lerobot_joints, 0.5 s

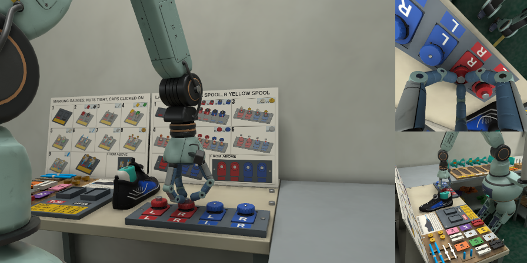R joints 13 27 121 4 24 -117, 384 -94 39, 1 0 -100, -18 98 -1, 18, tips 0 -17 132, 15 9 133, -15 8 132. Torso joints 261. Base. Camera -264 -337 265, 95 31 -10, 30 -95 -4
{"j1.pos": 12.8, "j2.pos": 26.6, "j3.pos": 120.7, "j4.pos": 4.2, "j5.pos": 23.9, "j6.pos": -116.7, "grip.pos": 13, "thumb_x.pos": 0.0, "thumb_y.pos": -17.0, "thumb_z.pos": 132.3, "index_x.pos": 15.2, "index_y.pos": 8.7, "index_z.pos": 132.7, "middle_x.pos": -14.9, "middle_y.pos": 8.5, "middle_z.pos": 132.4, "t1.pos": 261.0, "forward.pos": 0.0, "left.pos": 0.0, "turn_left.pos": 0.0}

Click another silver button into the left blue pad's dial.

{"j1.pos": 14.8, "j2.pos": 28.4, "j3.pos": 113.8, "j4.pos": 4.2, "j5.pos": 29.0, "j6.pos": -120.8, "grip.pos": 13, "thumb_x.pos": 0.0, "thumb_y.pos": -16.6, "thumb_z.pos": 132.4, "index_x.pos": 14.6, "index_y.pos": 8.1, "index_z.pos": 132.6, "middle_x.pos": -15.1, "middle_y.pos": 8.5, "middle_z.pos": 132.4, "t1.pos": 261.0, "forward.pos": -0.2, "left.pos": -0.1, "turn_left.pos": 0.0}
